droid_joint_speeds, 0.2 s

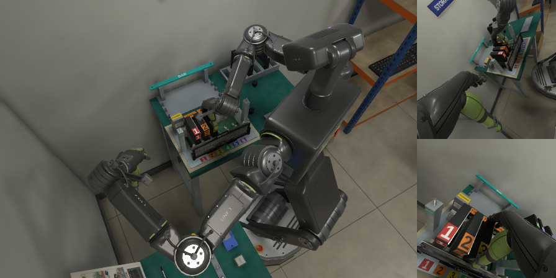R joints 91 -1 -104 109 -122 102 -46, 380 60 126, 2 3 -100, 92 -38 1, 96, tips 15 -9 124, 21 107 124, 3 104 125, -12 99 122, -28 105 101. L joints 134 97 -115 98 -61 89 127, 343 447 271, -1 -1 -100, -49 87 -1, 96, tips 15 12 123, 21 -106 124, 4 -106 125, -13 -107 122, -28 -104 102. Torso joints 464. Base. Camera -106 602 1136, 36 -39 -85, -76 -65 -2

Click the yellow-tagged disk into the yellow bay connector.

[-0.02, 0.00, -0.02, -0.02, -0.02, -0.01, -0.01, 0.12, 0.000, 0.000, 0.000, 0.000, 0.000, 0.000, 0.000, 0.000, 0.000, 0.000, 0.000, 0.000, 0.000, 0.000, 0.000, 0.00, 0.00, 0.00, 0.00, 0.00, 0.00, 0.00, 0.00, 0.000, 0.000, 0.000, 0.000, 0.000, 0.000, 0.000, 0.000, 0.000, 0.000, 0.000, 0.000, 0.000, 0.000, 0.000, 0.001, 0.000, 0.000, 0.00]
